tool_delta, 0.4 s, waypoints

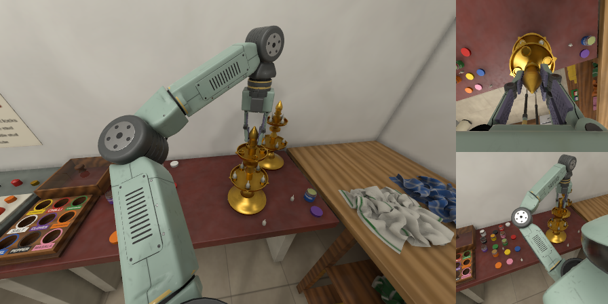R 84 247 437, 0 100 0, 98 0 -20, 29. Base. Camera 566, 0 58 82, 100 0 0

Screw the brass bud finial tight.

R500501500500500599488 B500500500
